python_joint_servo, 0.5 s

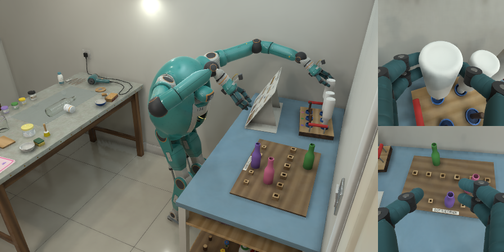R joints 84 79 -33 119 -102 78 -48, 528 -204 348, 72 27 -65, 34 -94 0, 47, tips 0 -33 145, 12 32 146, -12 31 147. L joints 99 82 -92 67 -77 25 -84, 724 496 246, 86 -3 -51, -3 -100 1, 44, tips 0 30 145, 12 -31 146, -12 -31 146. Torso joints 466. Base. Camera 1109 -1456 1037, -51 69 -51, 81 59 -1
right.servo_j([1.466, 1.370, -0.570, 2.070, -1.773, 1.363, -0.835])
right.gripper.move(0.047)
right.move_thumb(0.000, -0.033, 0.145)
right.move_index(0.012, 0.032, 0.146)
right.move_middle(-0.012, 0.031, 0.147)
left.servo_j([1.731, 1.434, -1.600, 1.168, -1.345, 0.440, -1.469])
left.gripper.move(0.044)
left.move_thumb(0.000, 0.030, 0.145)
left.move_index(0.012, -0.031, 0.146)
left.move_middle(-0.012, -0.031, 0.146)
torso.move(0.466)
base.move(0.000, 0.000, 0.000)

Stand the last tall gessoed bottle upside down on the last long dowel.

right.move_thumb(0.000, -0.032, 0.145)
right.move_middle(-0.012, 0.032, 0.146)
left.servo_j([1.670, 1.424, -1.614, 1.186, -1.370, 0.362, -1.439])
left.gripper.move(0.029)
left.move_thumb(0.000, 0.007, 0.137)
left.move_index(0.012, -0.012, 0.141)
left.move_middle(-0.012, -0.011, 0.140)
